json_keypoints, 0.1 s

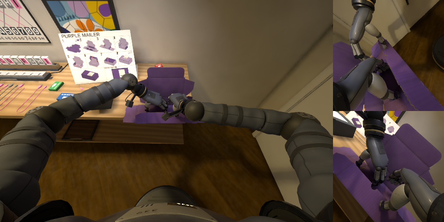R 537 -34 860, 27 10 -96, 90 32 29, 63, tips 15 6 124, 21 84 125, 4 84 125, -12 85 122, -27 87 109. L 549 59 817, 6 -1 -100, 8 100 0, 76, tips 18 0 124, 19 -92 125, 4 -91 125, -12 -93 122, -28 -94 107. Base. Head 0 52. Camera 121 0 1363, 62 0 -79, 0 -100 0
{"right": {"points": [504.2, -45.4, 974.8, 499.3, -46.9, 847.8, 574.6, -20.4, 872.1], "thumb": [15.3, 5.8, 124.2], "index": [21.0, 84.2, 125.3], "middle": [4.0, 84.2, 125.1], "ring": [-12.1, 85.1, 122.0], "little": [-27.5, 87.1, 108.9]}, "left": {"points": [541.9, 60.1, 936.4, 553.1, 106.9, 816.4, 545.6, 11.0, 816.8], "thumb": [18.3, -0.3, 124.2], "index": [19.1, -91.6, 125.0], "middle": [3.9, -91.3, 124.9], "ring": [-12.4, -92.6, 121.7], "little": [-27.6, -94.2, 107.3]}, "base": [0.0, 0.0, 0.000], "head": [0.001, 0.908]}

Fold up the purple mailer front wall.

{"right": {"points": [521.0, -44.1, 964.1, 520.5, -44.4, 839.7, 580.4, -23.2, 856.8], "thumb": [13.3, 18.9, 124.1], "index": [21.0, 84.4, 125.3], "middle": [4.1, 84.6, 124.8], "ring": [-12.1, 85.5, 122.0], "little": [-27.4, 88.0, 109.1]}, "left": {"points": [541.9, 62.3, 920.4, 552.3, 108.4, 800.5, 544.0, 14.9, 800.6], "thumb": [15.2, -2.5, 124.6], "index": [20.8, -91.0, 125.3], "middle": [4.0, -90.8, 125.1], "ring": [-12.4, -92.8, 121.7], "little": [-27.4, -94.3, 107.8]}, "head": [-0.001, 0.908]}
